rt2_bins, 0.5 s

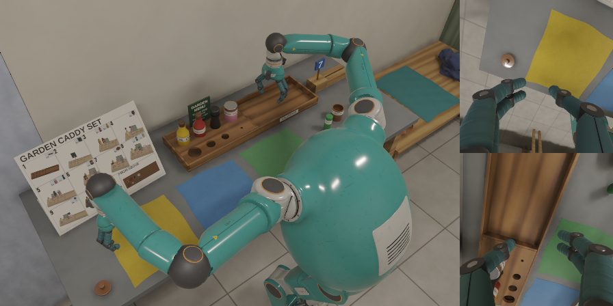R 478 -236 968, 0 0 -100, -97 -23 0, 68, tips 0 -43 145, 12 42 146, -12 41 147. L 339 564 1003, 1 -1 -100, 19 -98 1, 36, tips 0 29 145, 12 -24 146, -12 -24 146. Base. Camera -344 790 2074, 48 -47 -74, -70 -71 0

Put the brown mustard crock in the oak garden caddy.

0 77 65 128 127 126 165 117 128 128 128 128 128 128 128 128 128 128 171 111 128 128 144 182 128 129 129 128 126 129 128 126 129 128 128 128
